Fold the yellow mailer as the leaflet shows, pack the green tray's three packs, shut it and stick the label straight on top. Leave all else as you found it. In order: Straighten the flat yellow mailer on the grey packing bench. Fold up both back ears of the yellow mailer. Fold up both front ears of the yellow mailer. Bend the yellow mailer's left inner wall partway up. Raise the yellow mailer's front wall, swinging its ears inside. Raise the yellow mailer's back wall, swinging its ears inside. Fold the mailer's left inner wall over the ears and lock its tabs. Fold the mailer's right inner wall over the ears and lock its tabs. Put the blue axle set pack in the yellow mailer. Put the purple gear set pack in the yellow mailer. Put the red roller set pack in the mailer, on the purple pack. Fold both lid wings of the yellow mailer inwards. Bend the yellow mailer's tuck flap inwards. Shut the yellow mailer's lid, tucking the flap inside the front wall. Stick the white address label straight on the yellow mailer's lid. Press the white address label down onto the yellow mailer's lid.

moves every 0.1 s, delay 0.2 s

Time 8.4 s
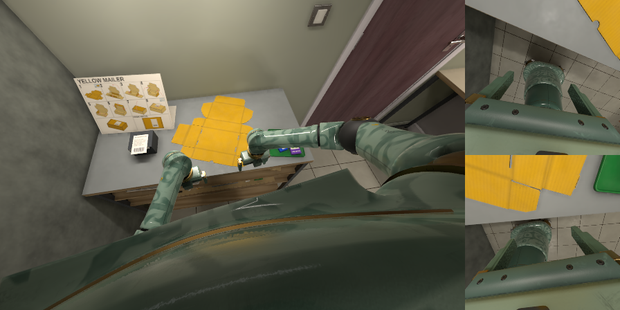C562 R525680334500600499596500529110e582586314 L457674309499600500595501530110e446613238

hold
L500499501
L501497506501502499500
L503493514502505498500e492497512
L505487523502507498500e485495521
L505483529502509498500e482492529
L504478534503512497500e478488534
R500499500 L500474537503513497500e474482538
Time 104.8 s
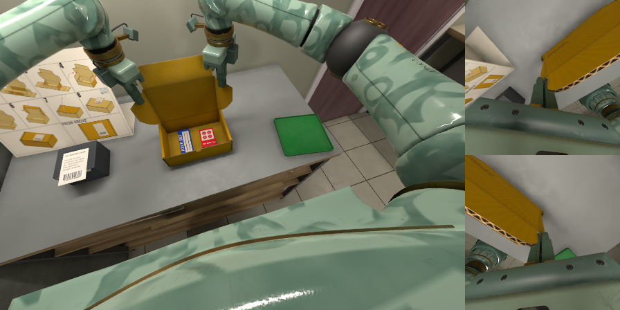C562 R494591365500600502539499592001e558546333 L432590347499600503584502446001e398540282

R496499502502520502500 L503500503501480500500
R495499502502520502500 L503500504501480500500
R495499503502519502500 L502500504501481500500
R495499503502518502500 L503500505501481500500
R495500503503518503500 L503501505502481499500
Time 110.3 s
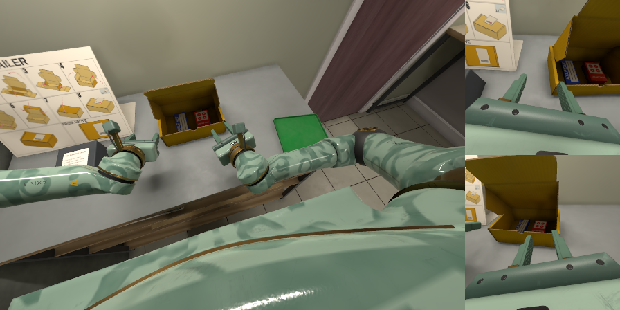C562 R491608335454531583584484552053e586589307 L430612332483554583598514511061e380554260

R494483500504489493500 L496498504485510506500e501472507
R493482502503489492500 L496498505485510506500
R493480504503489492500 L496498505486510506500
R493478505503488493500 L496498505485510507500
R493478506504488493500 L497498505485509507500
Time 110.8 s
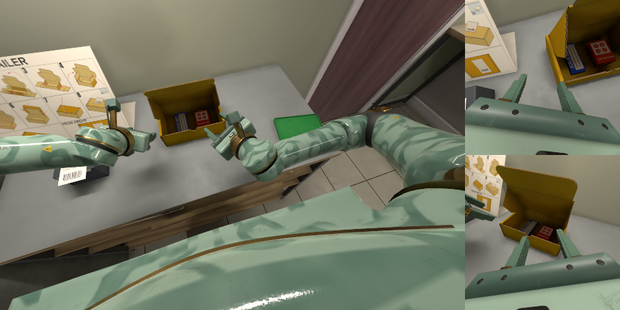C562 R487599335442534574568469567055e588579314 L428611335490573567596525487061e379539263

R492478506504489493500 L497498505485509506500
R492478507503489492500 L497498504485510506500
R492478507503489492500 L497498503485510506500e511489511
R492479507504489493500 L498499503486510506500e509498510
R491482507504488493500 L499500503489512502500
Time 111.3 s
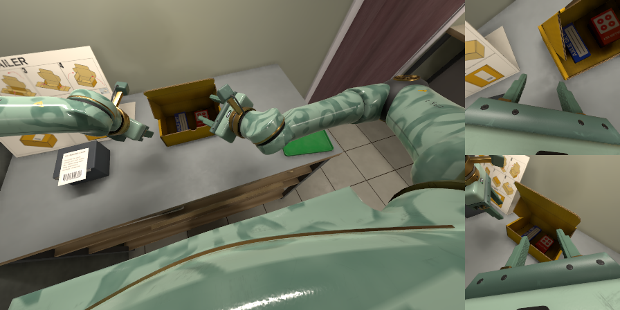C562 R483587339433538563547456577055e590565322 L426611337490588547588530462061e384528269

R490483508503488492500 L499500504492515499500
R490485507503489492500 L499500505495516496500
R490487505504489493500e496470507 L501502506496517494500
R489491505504489493500e494473506 L503503507497517493500
R488494505503489492500e492478505 L504504507497518493500
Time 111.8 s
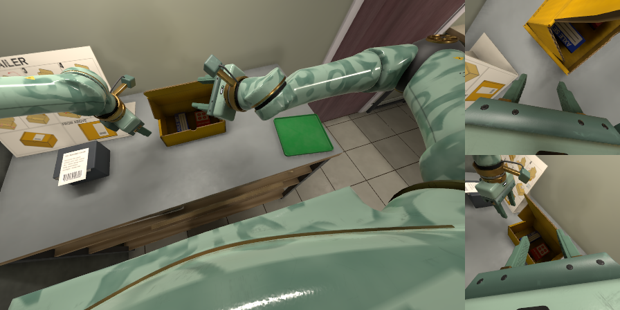C562 R478579343426545551523445581055e590549327 L425611340500594533575522437061e385528270

R487496504503489492500e489479505 L505504506497518493500
R485497503503488493500 L506505507497517493500
R482497502504488492500 L508506508497517493500
R480497501504489492500 L509507507497518493500
R479498501503489492500 L510507507497518493500
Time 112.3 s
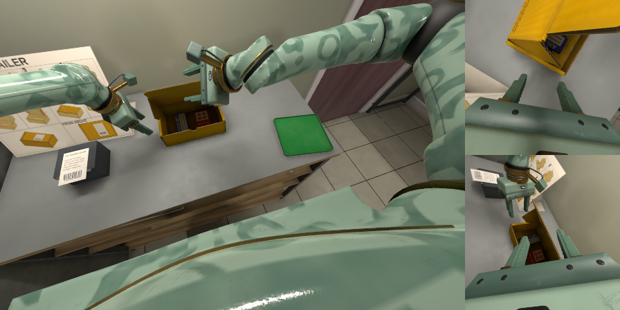C562 R470576345423552537497439579055e584536330 L428614344522595523553508415061e385535271

R480498501503490493500 L510507506497516494500
R488498500502494496500 L507504504499510496500
L503501501500504499500
hold
hold
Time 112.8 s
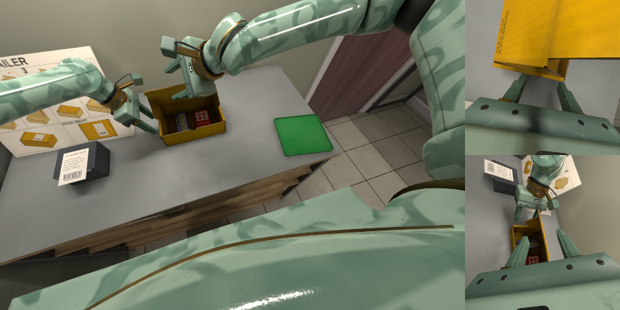C562 R461576346424559528478437574055e573525331 L432617347536593511530500404061e391544275

hold
hold
R493505502500499500484 L502506499
R485511505 L505512499
R482514507499500500500 L504515500500499500500
R484512506 L502513500
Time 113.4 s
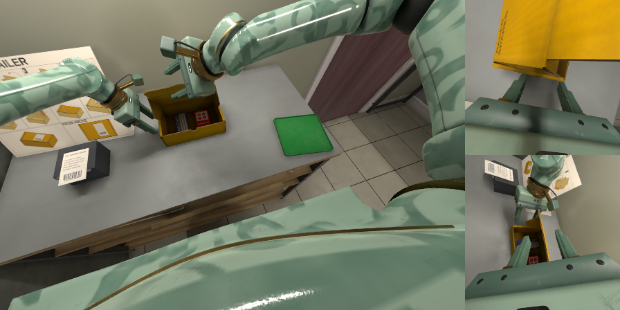C562 R460576346424559527477436574040e572526332 L432618347536593511529500404061e391545276

R491507503 L500511498
R496504502
hold
R499500501
R499499500500500499460
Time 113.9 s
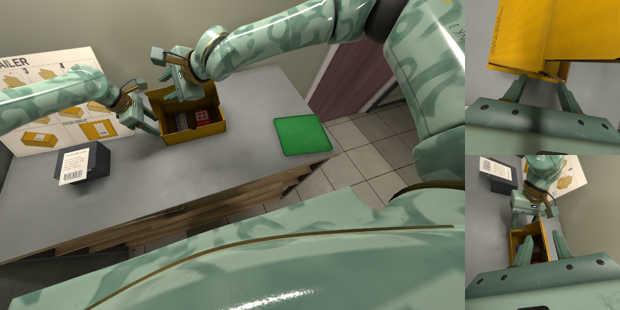C562 R454582349424559527477437574039e565529334 L433621348537592512530500405061e391547277

hold
R500500501
hold
hold
hold
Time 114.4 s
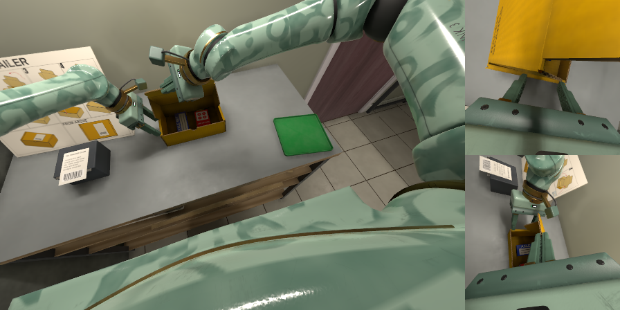C562 R453582349425560527477437574002e564529334 L433621348537592512530500405061e391547277

R500503499507499502500
R501505497514499505500
R501506497517500506500
R500505498518500506500
R500506499518500506500
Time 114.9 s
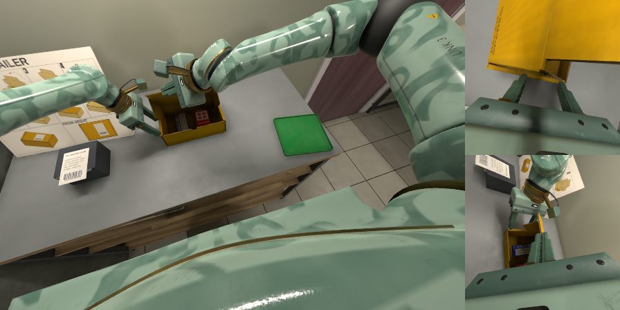C562 R454583348422553534479428566002e566535334 L433621348537592512531500405061e391547276

R500506499518500506500e505532495
R500506499518500506500e503531494
R499506500518500506500
R499506500518500505500
R499506501518500505500
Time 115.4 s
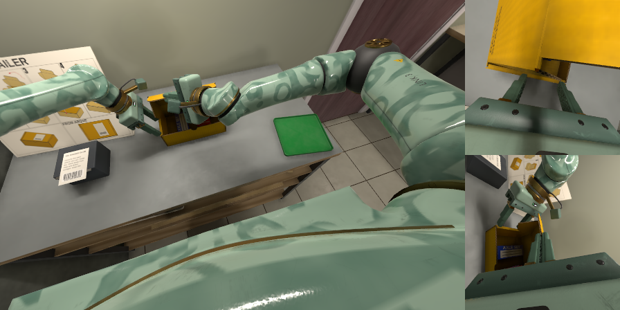C562 R455586346418531548488409539002e569553332 L433621348537592512531500405061e391547276

R499506501518500506500
R499507501518500506500
R499507502518500505500
R498507502518500505500
R499507502518501505500e495517491
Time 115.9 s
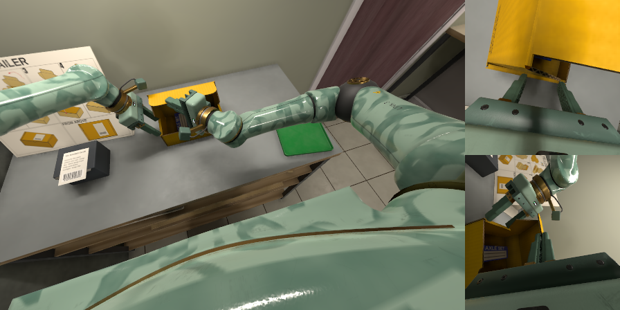C562 R455589346416506553498400508002e571569326 L433621348537592512531500405061e391547276

R499507502517501505500
R498506503517501505500
R498507503518501505500
R499506504518501505500
R499505503515501504500
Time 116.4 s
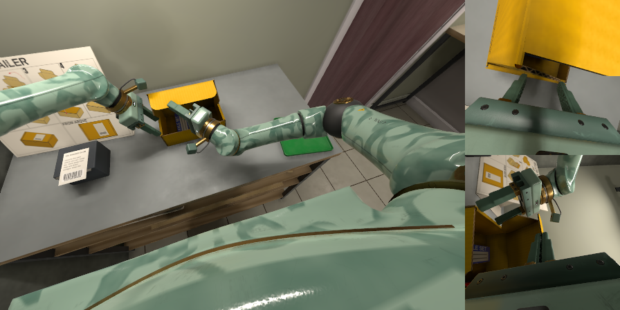C562 R454593347416480551508403476002e568578321 L433621348537592512531500405061e391547276

R499500502504501501500
R500496499492501497540
R502494494486501496540
R503496489484500495540e513493503
R503495489483500495518e511491505
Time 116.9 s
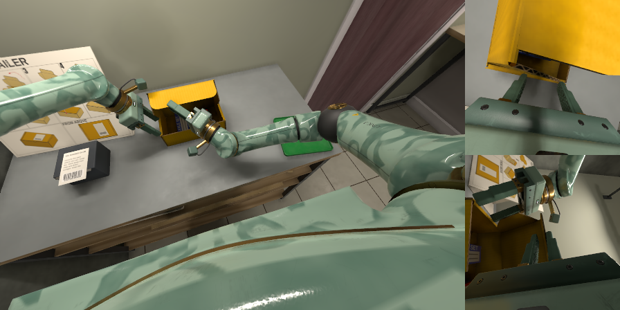C562 R454593347417476550510405470032e566581319 L433621348537592512531500405061e391547276

R503493491483500495500
R502488493483500495500
R501483494483500494500
R500477495483500494500
R500477497483500495500
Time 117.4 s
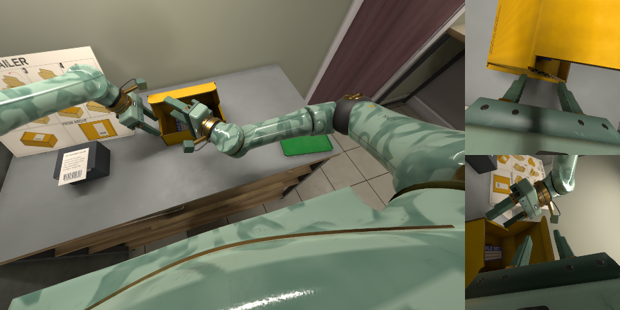C562 R456588342416500554500400501058e572576322 L433621348537592512531500405061e391547276

R500485499489500497500e500479510
hold
hold
hold
hold
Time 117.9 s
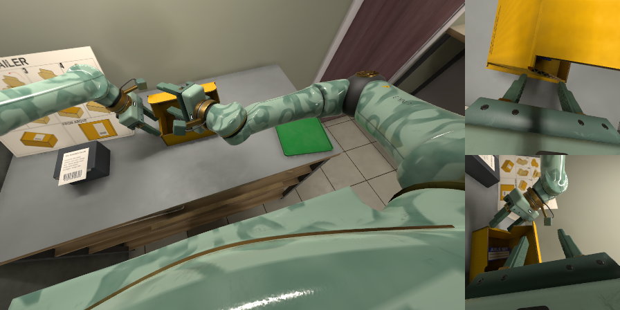C562 R456581340416516553494402520060e572566327 L433621348537592512531500405061e391547276

hold
R499501501
R499501502
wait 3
R498484506494499498500
R497471513489499496500
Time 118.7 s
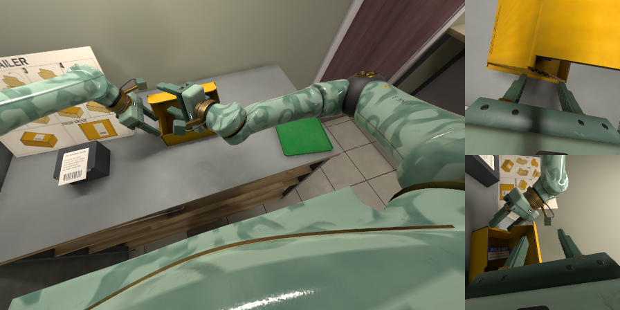C562 R456581340416516553494402520060e572566327 L433621348537592512531500405061e391547276

R494483521487500496500
R492503525487500496500
R496518513488500496500
R502525496491500497500
R504528487495500498500e502511497
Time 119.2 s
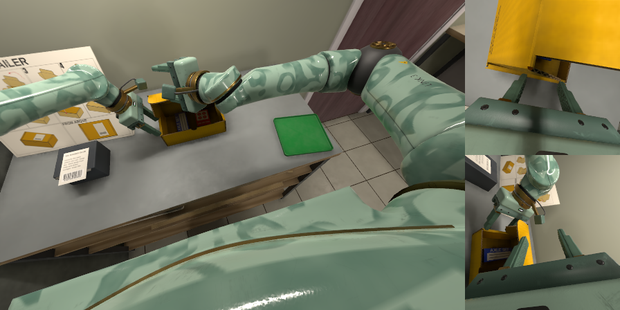C562 R454576349417531547488408538060e571554331 L433621348537592512531500405061e391547276

R504528486498500499500
R504530488
R503533490
R501532496
R499526502
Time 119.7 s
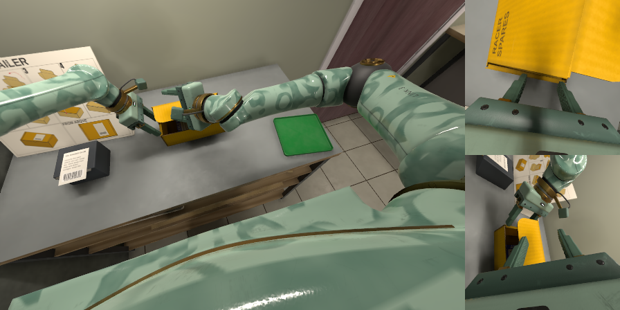C562 R456591342418536545486412545059e571561329 L433621348537592512531500405061e391547276

R497519509
R496512513
R495508515
R495506515500500500496
R496508512
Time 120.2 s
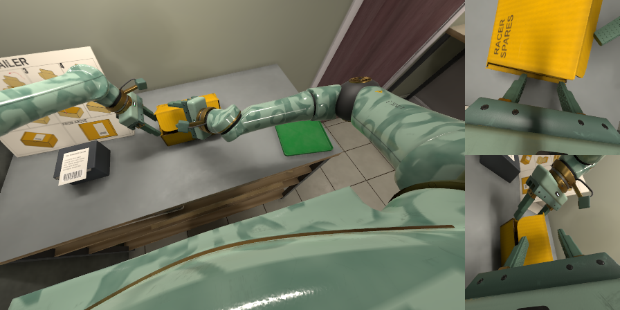C562 R455602344418536544486412545060e571568326 L433621348537592512531500405061e391547277

R497513508501501499489
R499518503e497509496
R501520498500500500495e499510495
R502518496494500498500
R501512497488501496500
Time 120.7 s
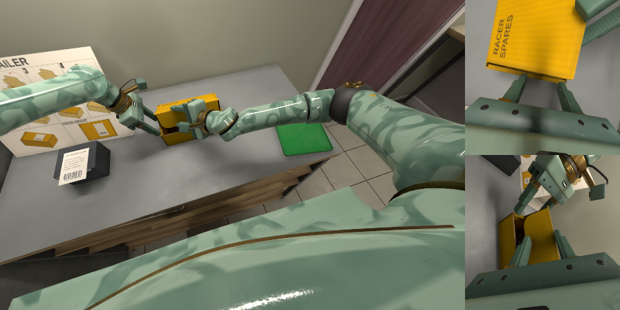C562 R454608347418536545486412545042e569571325 L433621348537592512531500405061e391547277

R500506499485501495500
R500503500483500494500
R500501500483500494500
R500502499483500494500
R500509497482500494500
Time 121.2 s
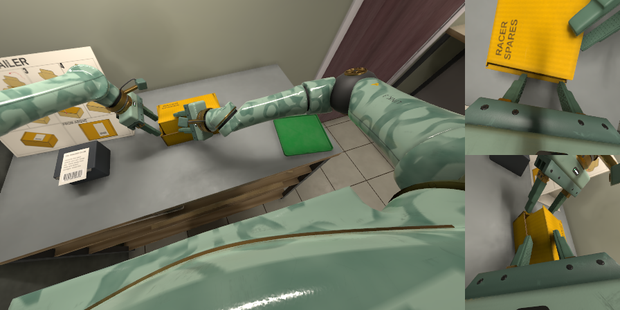C562 R455613345421552534480426564042e567565328 L433621348537592512531500405061e391547276

R501516495482500494500
R501519496484499494500
R500518499487500495500
R499511501492500497500
R500504500497500499500
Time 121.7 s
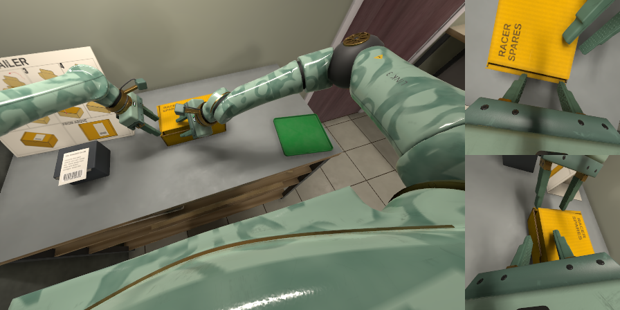C562 R456619343427567515473452583042e561551333 L433621348537592512531500405061e391547276

hold
hold
R499492500 L499492498501501503467e497488499
R499483499500500500460 L498474497504500504500
R500479498500500499460 L493467491510499506500
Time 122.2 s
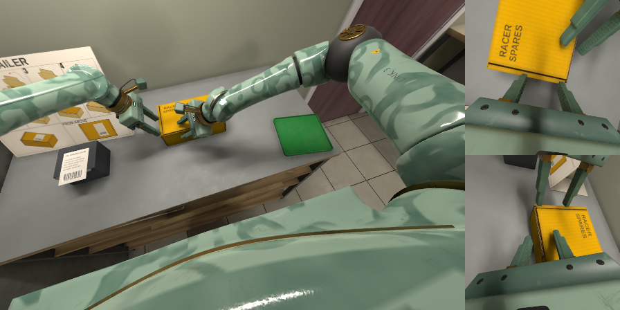C562 R456621343428569513473456586042e558548333 L433621347536592512531500405061e391547276

R501481498500500498473 L486476478514498508500
R500486501499501496500 L479484468517498509500
R502491505499502494500 L474488462517498508500
R505493510499503492500 L473491460516498508500
R508494514499503492500 L473494460517499509500
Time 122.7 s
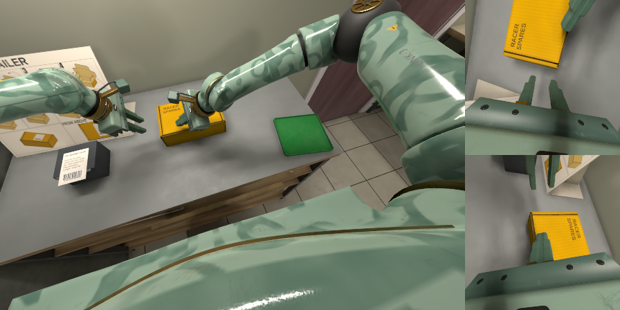C562 R456612343432572513472458586000e557538333 L426608337523591535532527409028e379535263

R510495517499503492500e493482498 L475497463517499509500
R511496520499503492500e499496500 L475501464517498508500
R511497521499502493500e503504501 L475502465517498508500
R512498521498502494500 L474503464517498509500
R512497521498502495500 L473503464518498509500
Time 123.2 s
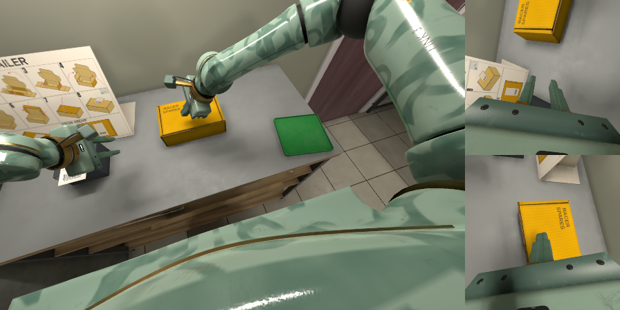C562 R461609352444581514471464589000e553528333 L412606316509577563529558424028e367538231

R512498521499502495500 L472504464518498509500
R512499520500502495500 L473505466517498509500
R512500520500502495500 L473506469516498509500
R511499522499502496500 L474507473517498509500
R511499522499501496500 L474508477518498509500
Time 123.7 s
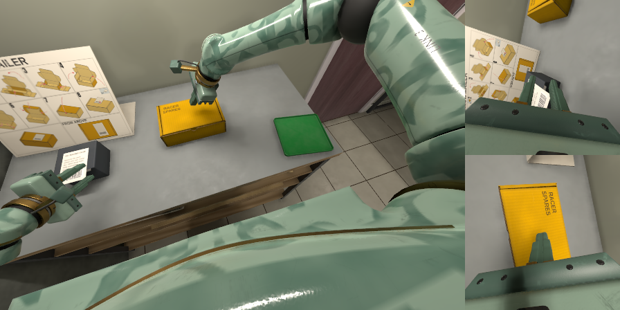C562 R467608363452587514470469590000e555530333 L397608297495554584520583448028e369540200

R512500521499501496500 L473512487518499509500
R512500521500502496500 L473517496516500507500
R507500514 L483512501511500504500
R502500505
hold
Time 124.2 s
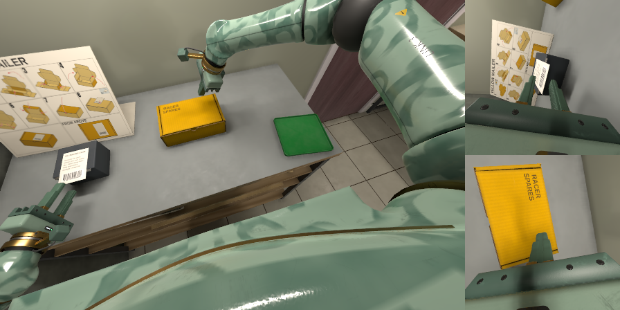C562 R473608375459590514471472591000e555533333 L383615289487526596508596475028e369542198

L501499500500500500500
hold
hold
hold
hold
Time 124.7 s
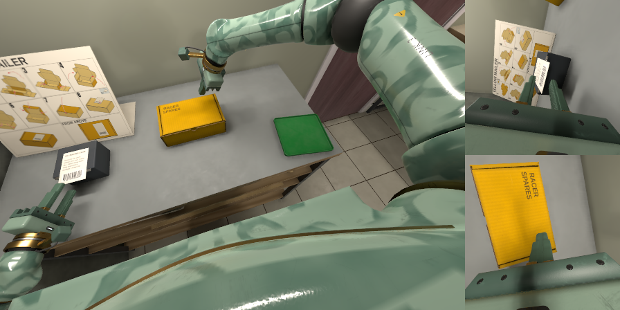C562 R473608375459590514471472591000e554533333 L383616289487524596508597477028e369543201

R501499499
R501499499 L500499499
hold
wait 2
L499504507502501501500
L497508513504501502500
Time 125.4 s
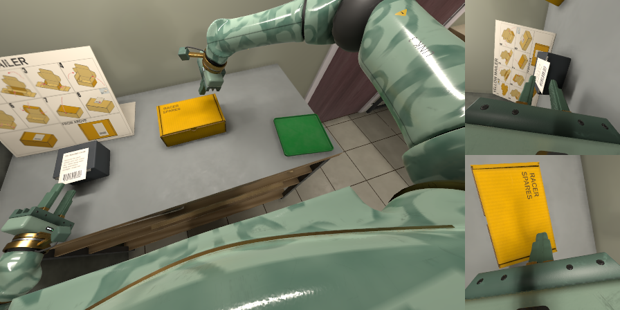C562 R473608375459590514471472591000e555533333 L383615289487524596508597477028e369543200

L496506515505501501500
L496501513504500501500
L497499508e500505505
L499500503e501504498
hold
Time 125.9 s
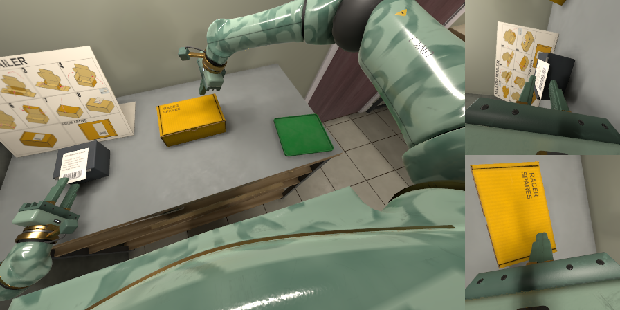C562 R473608375459590514471472591000e555533333 L381618295488517598505598483028e368547208

hold
hold
L500499500500500500471
hold
hold
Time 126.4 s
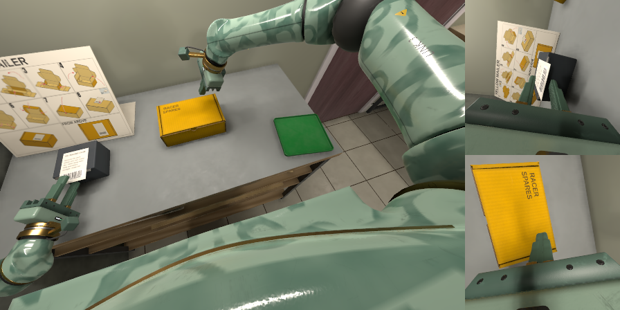C562 R473608375459590514471472591000e555533333 L381618296487517598505598483028e368548207

hold
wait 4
L501501499
hold
hold
L501486499
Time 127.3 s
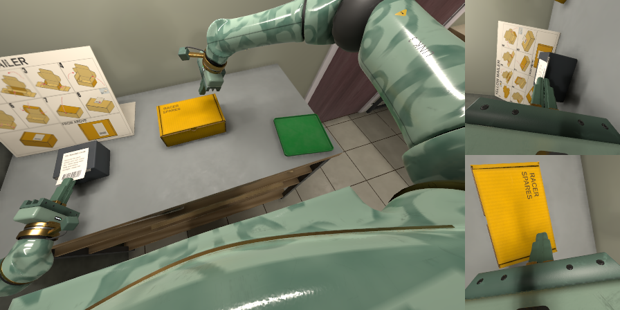C562 R473608375459590514471472591000e555533333 L381618296487517598505599484000e368548207

L503472499
L513465503
L522467510
L530481522
R500500500 L536494532
